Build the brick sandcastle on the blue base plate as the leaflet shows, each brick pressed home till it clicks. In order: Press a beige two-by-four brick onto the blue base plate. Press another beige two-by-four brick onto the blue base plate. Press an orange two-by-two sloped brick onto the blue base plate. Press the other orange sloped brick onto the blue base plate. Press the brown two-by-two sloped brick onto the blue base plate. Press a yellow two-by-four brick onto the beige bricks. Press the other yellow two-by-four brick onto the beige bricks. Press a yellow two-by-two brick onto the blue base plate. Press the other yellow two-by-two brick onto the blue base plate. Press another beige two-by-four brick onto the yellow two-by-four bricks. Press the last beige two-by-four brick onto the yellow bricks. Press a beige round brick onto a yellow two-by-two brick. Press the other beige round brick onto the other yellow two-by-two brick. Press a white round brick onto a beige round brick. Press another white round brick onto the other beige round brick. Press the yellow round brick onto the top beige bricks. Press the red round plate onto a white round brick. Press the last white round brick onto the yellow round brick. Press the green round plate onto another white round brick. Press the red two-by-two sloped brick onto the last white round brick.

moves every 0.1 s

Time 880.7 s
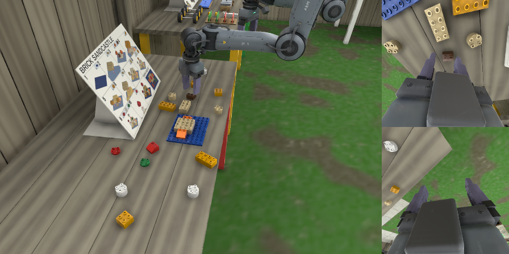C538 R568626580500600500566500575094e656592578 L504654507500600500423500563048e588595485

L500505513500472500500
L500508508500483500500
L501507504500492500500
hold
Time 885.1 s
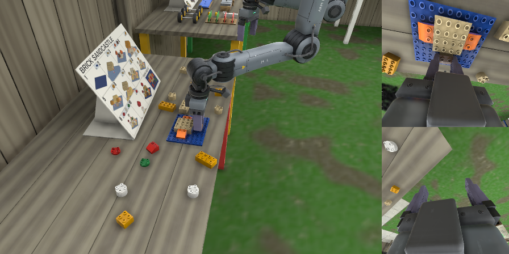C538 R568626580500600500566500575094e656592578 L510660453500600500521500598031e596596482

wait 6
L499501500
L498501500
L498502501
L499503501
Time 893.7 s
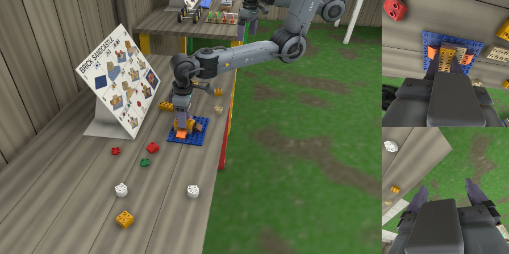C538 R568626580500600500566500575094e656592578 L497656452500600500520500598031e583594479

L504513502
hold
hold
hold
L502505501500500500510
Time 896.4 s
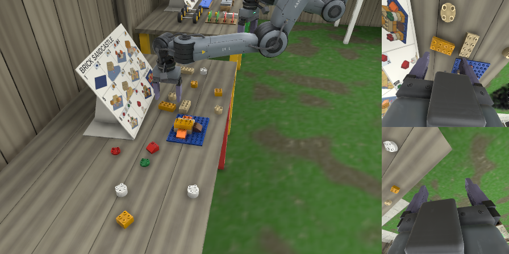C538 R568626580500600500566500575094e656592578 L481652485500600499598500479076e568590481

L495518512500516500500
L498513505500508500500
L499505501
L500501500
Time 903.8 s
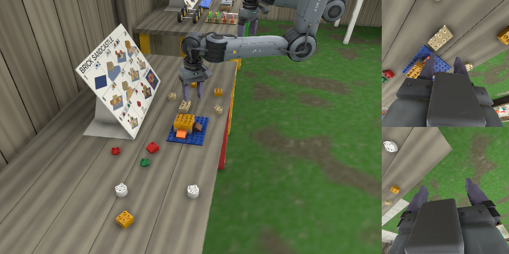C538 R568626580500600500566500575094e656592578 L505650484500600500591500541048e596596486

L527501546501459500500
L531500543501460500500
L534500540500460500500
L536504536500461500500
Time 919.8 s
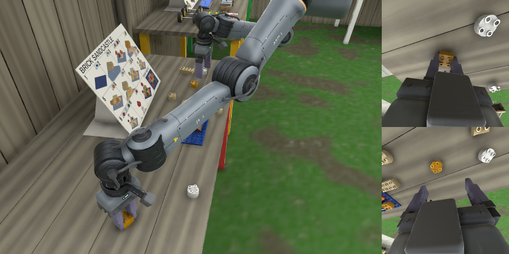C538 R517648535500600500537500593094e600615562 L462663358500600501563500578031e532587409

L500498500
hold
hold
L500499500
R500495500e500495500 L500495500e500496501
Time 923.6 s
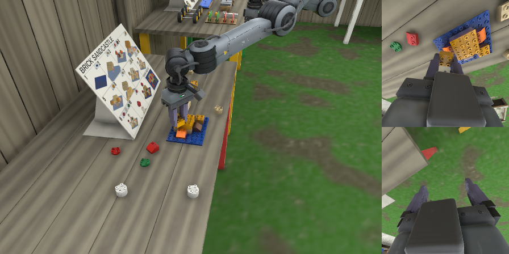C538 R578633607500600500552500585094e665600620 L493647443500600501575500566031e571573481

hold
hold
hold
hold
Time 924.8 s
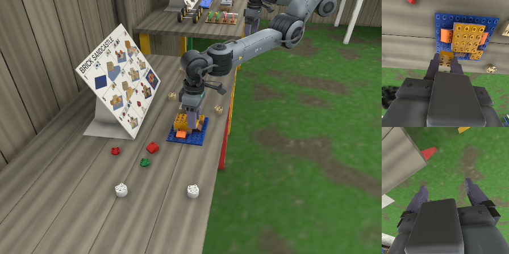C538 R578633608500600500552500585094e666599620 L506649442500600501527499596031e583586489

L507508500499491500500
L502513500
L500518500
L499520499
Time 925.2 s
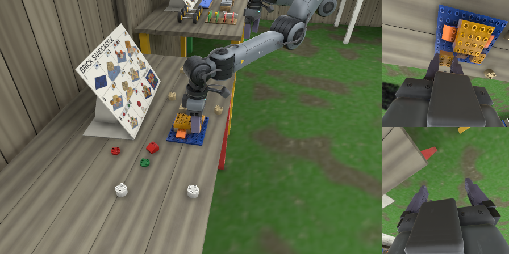C538 R578633608500600500552500585094e666600620 L508654442500600500519500598031e584587489

L500516500
L500510500
L500506500
L500503500
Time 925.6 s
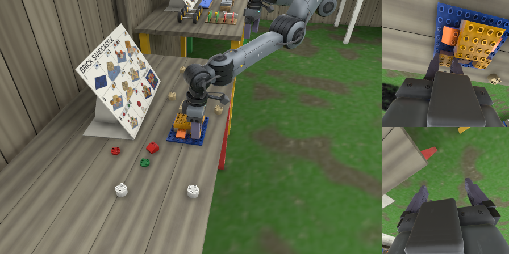C538 R578633608500600500552500585094e666600620 L508660442500600500519500598031e584586488

hold
hold
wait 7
L499501501
L497501501
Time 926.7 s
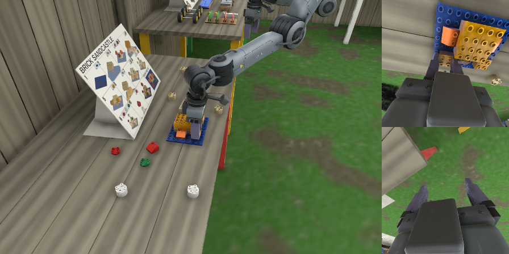C538 R578633608500600500552500585094e666600620 L508660442500600500520500598031e584586488

L498502500
L499503500
L501505500
L501506501
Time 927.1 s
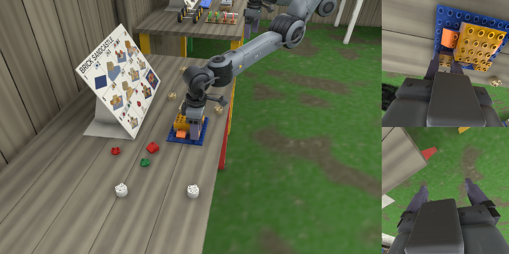C538 R578633608500600500552500585094e666599620 L508661442500600500519500598031e583585488

L501508501
L502509502
L502507502
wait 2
L501504501500500500510
L500501501500500500506
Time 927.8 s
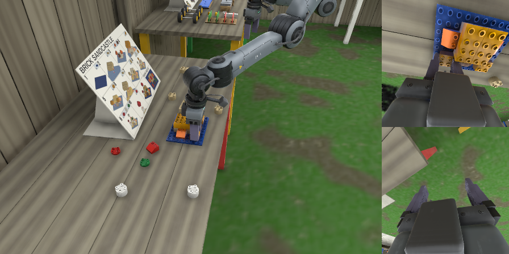C538 R578633608500600500552500585094e666600620 L507662442500600500519500598031e583585488

L500500500
hold
hold
hold
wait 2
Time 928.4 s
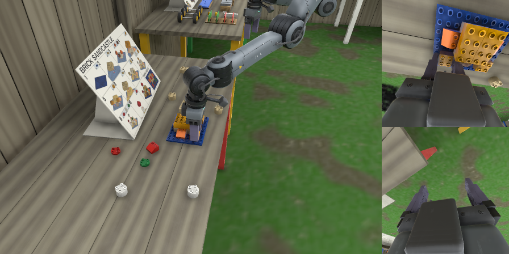C538 R578633608500600500552500585094e666600620 L507662442500600500519500598037e583585488

L500489500
L500478500
L500475500
L500477502500500499511
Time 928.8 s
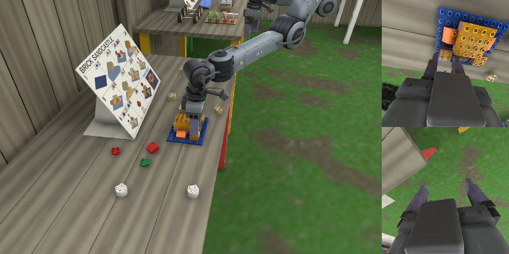C538 R578633608500600500552500585094e666599620 L507654442499600500519500598037e584587489

L500486509
L498496518501501500500
L498501534501502500500
L496501548500502500500
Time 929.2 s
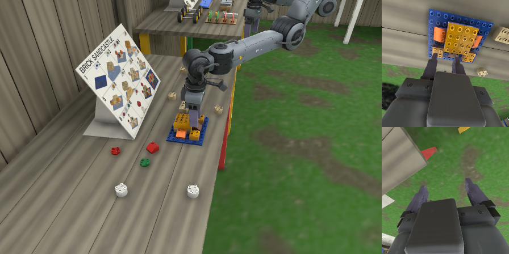C538 R578633608500600500552500585094e666600620 L507650450500600500521500598046e586589494

L496501556500502500500
L495500559500502500500
L495500559500502500500
L495501560500502500500
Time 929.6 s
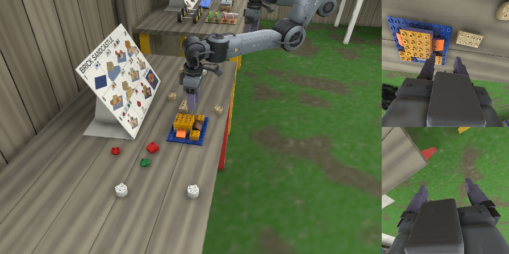C538 R578633608500600500552500585094e665599620 L505650476500600500524500597048e591595505

L496501560501502500500
L495500560501503500500
L495500559
L495500559500502500500
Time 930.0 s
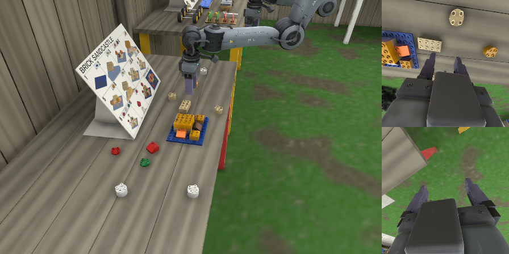C538 R578633608500600500552500585094e666599620 L503650503500600500527500596048e593597514

L495500560500503500500
L495500560
L495500559501502500500
L495500559501503500500
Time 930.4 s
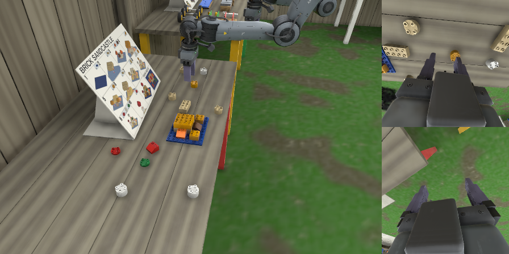C538 R578633608500600500552500585094e666600620 L501650530500600500530500595048e592596521

L495500559
L495500560500502500500
L495503557500503500500
L495507551
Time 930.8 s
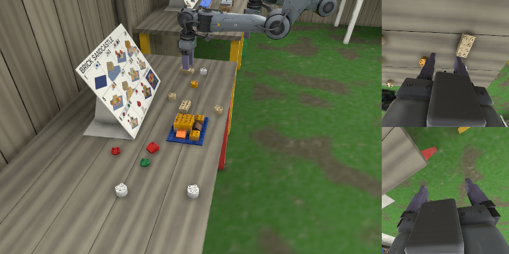C538 R578633608500600500552500585094e666600620 L499651553500600500534500594048e586592530

L497513538501501500500
L499517524501501500500
L500513510
L500506502
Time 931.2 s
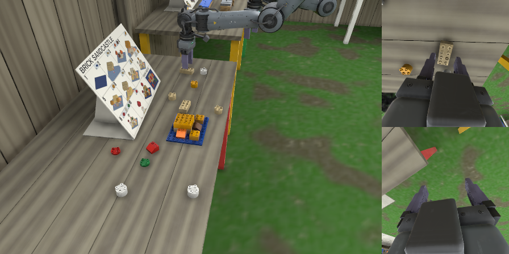C538 R578633608500600500552500585094e666600620 L499657568500600500535500594048e582589535

hold
hold
hold
L499503499
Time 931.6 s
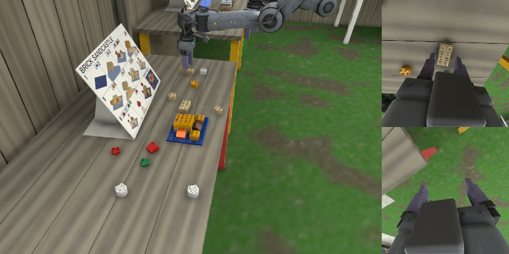C538 R578633608500600500552500585094e666600620 L498657568500600500535500594048e582589535

L498506498
L498509498
L499512499500501500460
L500510500500501500460
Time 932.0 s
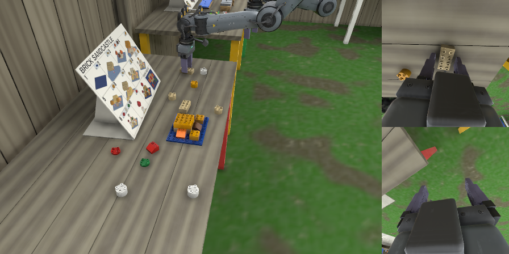C538 R578633608500600500552500585094e666600620 L498661568500600500536500593048e581588536

L500505500500500500460
L500503500
L500502500500500500460
hold
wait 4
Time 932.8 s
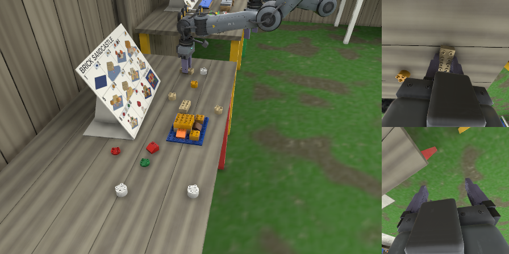C538 R578633608500600500552500585094e666600620 L498663568500600500536500593031e580588536

L501490497500498500500
L501478491500496500500
L499469476500490500500
L498465460499482500500
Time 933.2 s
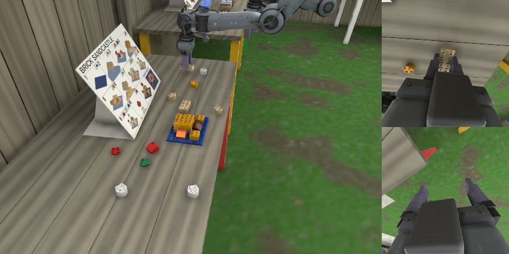C538 R578633608500600500552500585094e666600620 L498654563499600501528500596031e583590533

L498475446500476499500
L498489438500472499500
L498497434499470500500
L498500435499470500500
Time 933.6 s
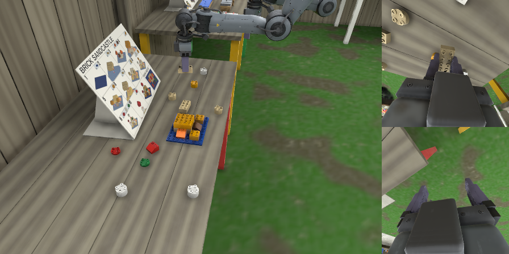C538 R578633608500600500552500585094e666600620 L497647540500600500493500600031e586593524

L498501435500471500500
L498500435500471500500
L498500435500471500500
L497500435499471500500
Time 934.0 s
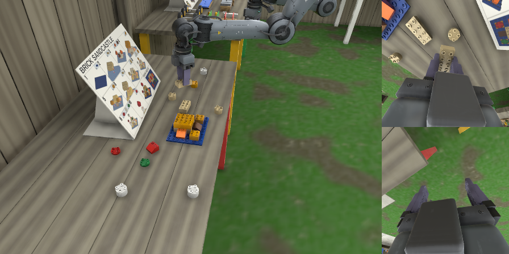C538 R578633608500600500552500585094e666600620 L495647507500600501445499583031e585593515

L497500435499470500500
L498499435500470500500
L498499435500471500500
L498500436499472500500
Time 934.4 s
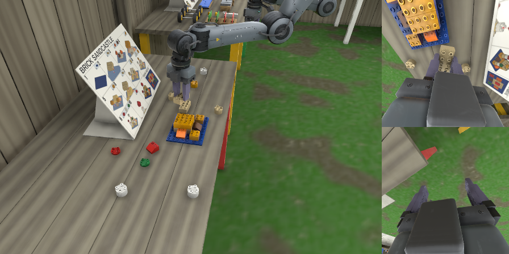C538 R578633608500600500552500585094e666600620 L494647478500600501413500550031e579588506

L498500444499475500500
L498501455499479500500
L499504472500487500500
L500506487500494500500
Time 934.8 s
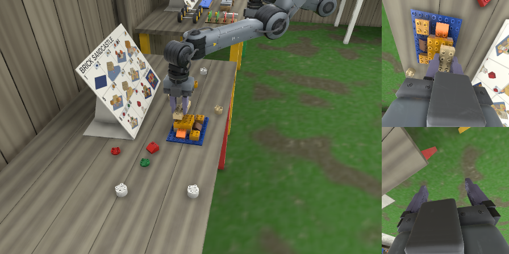C538 R578633608500600500552500585094e666600620 L493648458500600501402500521031e571581498

L500506496
hold
L500501501
hold
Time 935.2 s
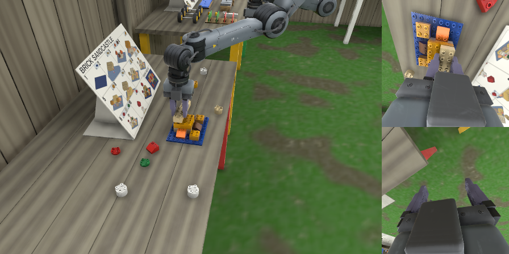C538 R578633608500600500552500585094e666600620 L493650457500600500402500519031e571580498

hold
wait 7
L500501501
L500503501
L500504500
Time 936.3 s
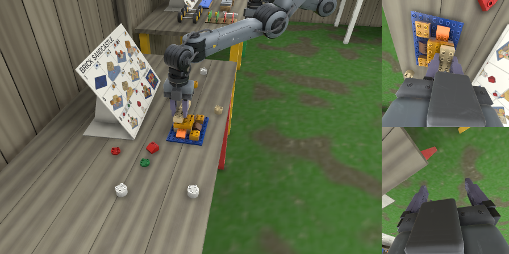C538 R578633608500600500552500585094e666600620 L493650457500600500402500519031e571580498

L500505500
L501508500
L502511501
L504512502
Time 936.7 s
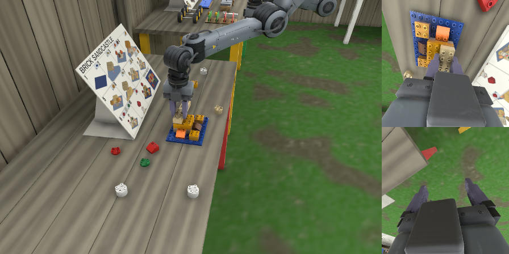C538 R578633608500600500552500585094e666599620 L493651457500600500402500519031e570579498

L504512502
hold
hold
L502505502500500500510
L501501501500500500506
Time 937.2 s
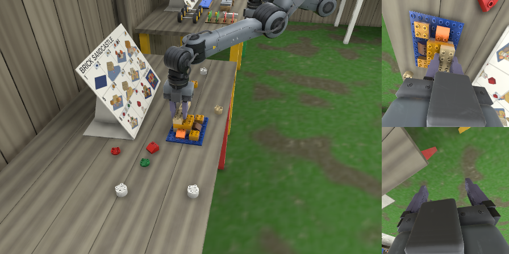C538 R578633608500600500552500585094e666600620 L493652457500600500402500519031e571580498

L501500501
hold
hold
hold
hold
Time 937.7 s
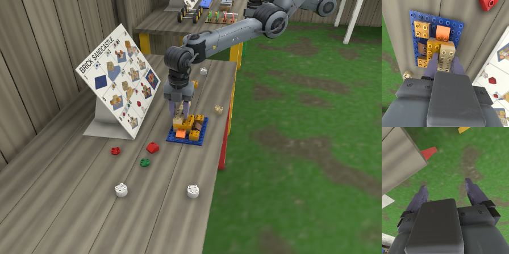C538 R578633608500600500552500585094e666600620 L493652457500600500402500519037e571580498

hold
L500491500
L500482501500502500533
L500485506500509500500
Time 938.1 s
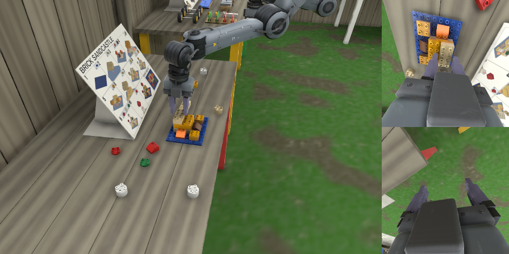C538 R578633608500600500552500585094e666599620 L493647457499600500402499520037e572581498

L502493512500518499500
L503498520500530499500
L503500527500540500500
L504501530500544500500
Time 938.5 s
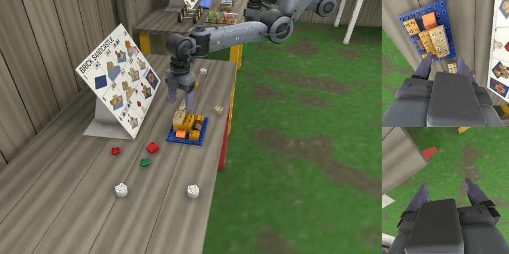C538 R578633608500600500552500585094e666600620 L494645467500600500426500567069e577586500

L504501531500545500500
L504500531501545500500
L503502531501545500500
L503511529500543500500
